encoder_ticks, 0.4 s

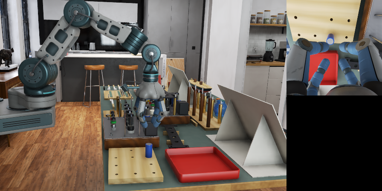R joints 81 -47 29 95 0 56 -56, 435 -394 160, 0 0 -100, 92 38 0, 39, tips 0 -29 158, 29 0 158, 0 29 158, -28 0 157. Torso joints 592. Base. Camera -113 -1197 470, 53 82 -21, 84 -54 2
2964,1515,2384,3128,2045,2680,1410,39,0,-29,158,29,0,158,0,29,158,-28,0,157,592,0,0,2048

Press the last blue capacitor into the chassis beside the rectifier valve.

2971,1528,2444,3143,2045,2602,1395,39,0,-29,158,29,0,158,0,28,158,-28,0,157,592,0,0,2048
